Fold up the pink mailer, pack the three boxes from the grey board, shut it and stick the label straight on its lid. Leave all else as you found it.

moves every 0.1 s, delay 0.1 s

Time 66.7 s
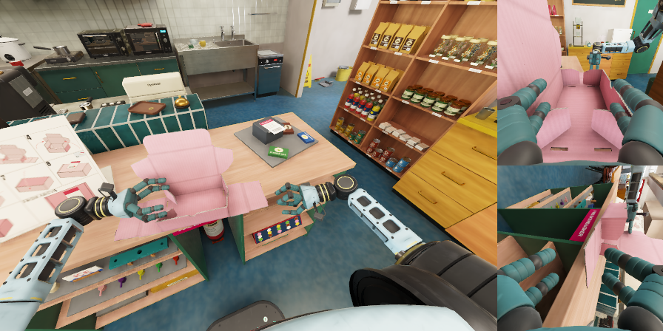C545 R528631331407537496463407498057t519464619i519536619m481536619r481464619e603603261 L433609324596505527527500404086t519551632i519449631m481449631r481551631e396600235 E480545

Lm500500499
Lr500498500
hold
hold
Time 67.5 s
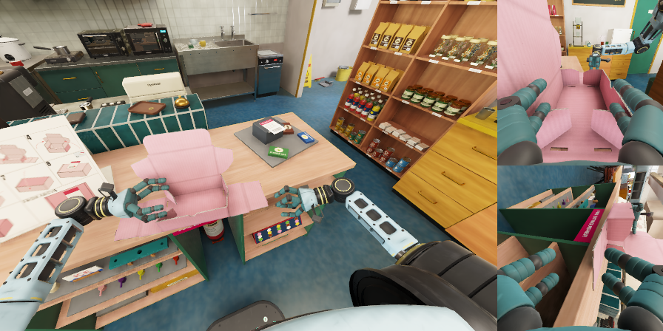C545 R527634331407538496462407498057t519464619i519536619m481536619r481464619e602603261 L433609324596505526526500404086t519551632i519449631m481449630r481551631e396600235 E480545

R492527492500501500500
R491527492500501500500
R488525493500501500500
R485520493
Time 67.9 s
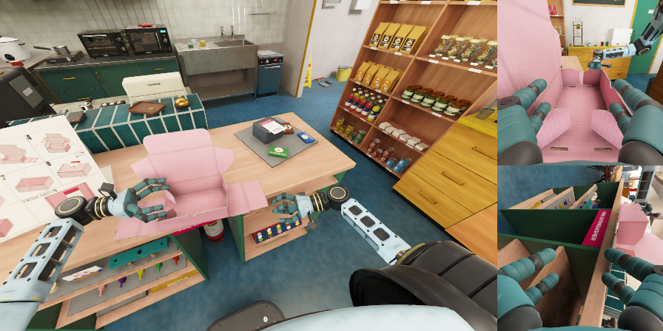C545 R525642329407537497463407499057t519464619i519536619m481536619r481464619e599606259 L433609324596505527527500404086t519551632i519449631m481449631r481551631e396600235 E480545

R482514494
R480508494e495503500
R481502495 Lr500499501
R486489496500500499500
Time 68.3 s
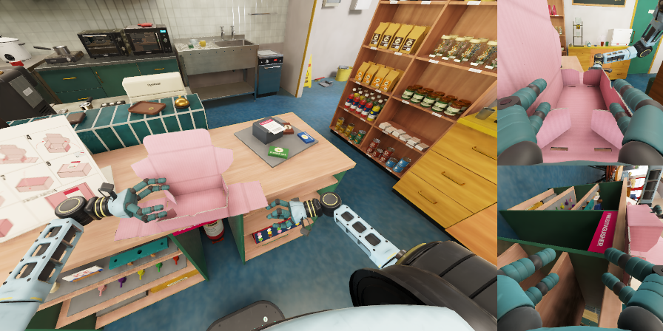C545 R520648327407537498463407499057t519464619i519536619m481536619r481464619e596609259 L433609324596505527527500404086t519551632i519449631m481449631r481551631e396600235 E480545

R492476497500500498500
R497470498500499497500
R498470499500497496500
R498471500500496496500 Lr500498500
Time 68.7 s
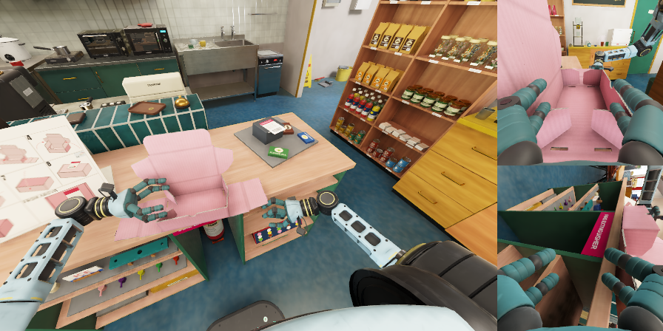C545 R516641326408539497461408499057t519464619i519536619m481536619r481464619e599606260 L433610324596505527527500404086t519551632i519449631m481449631r481551631e396600235 E480545

R498472500500495495500
R496472500500494496500
R493472500501492496500m500501500 Lr500498500
R491472500501491497500
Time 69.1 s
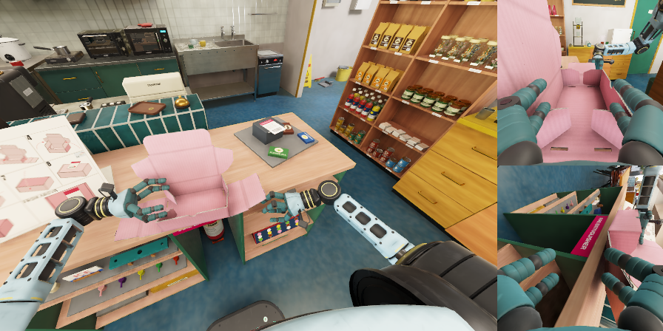C545 R516634326410544493456410497057t519464619i519536619m481536619r481464619e601604263 L433610324596505527527500404086t519551632i519449631m481449631r481551631e396600235 E480545

R490472499501491497500
R487473499500491498500
R484475498500490499500
R481476498500490500500m500502500
